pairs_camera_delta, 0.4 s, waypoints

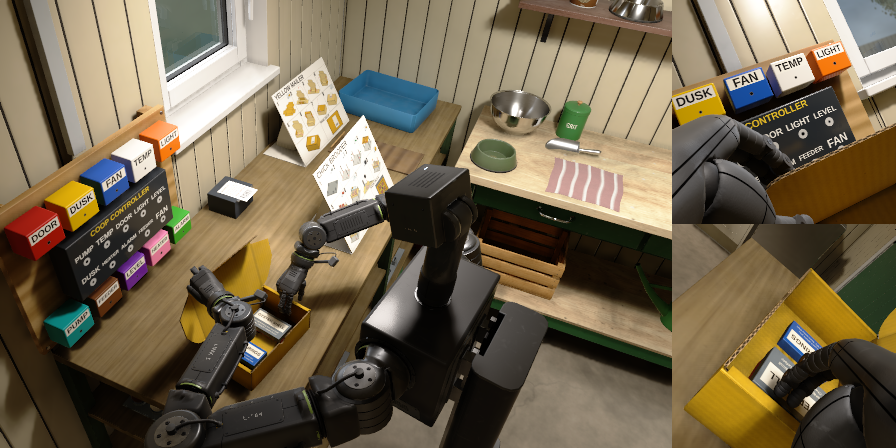R -116 220 1514, -6 77 64, -54 51 -67, 47, tips 13 10 105, 20 69 105, 5 70 105, -9 34 52, -18 33 48. L -303 134 1288, -31 9 95, 60 79 12, 22, tips 13 -22 105, 19 -57 105, 5 -57 105, -8 -34 52, -18 -33 47. Base. Camera 1210, 6 -77 -64

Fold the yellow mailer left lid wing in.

R: position x=+0 y=-6 z=-5 rotation rx=+0.0 ry=+0.0 rz=+0.0 grip=+1 thumb thumb_x=+0 thumb_y=-1 thumb_z=+0 index index_x=+0 index_y=+0 index_z=+0 middle middle_x=+0 middle_y=+0 middle_z=+0 ring ring_x=+0 ring_y=+0 ring_z=+3 little little_x=+0 little_y=+0 little_z=+2 | L: position x=-1 y=+1 z=-4 grip=+1 thumb thumb_x=+0 thumb_y=+0 thumb_z=+0 index index_x=+0 index_y=+1 index_z=+0 middle middle_x=+0 middle_y=+0 middle_z=+0 ring ring_x=+0 ring_y=+0 ring_z=+3 little little_x=+0 little_y=+0 little_z=+1 | base forward=+0 left=+0 turn_left=+0.0
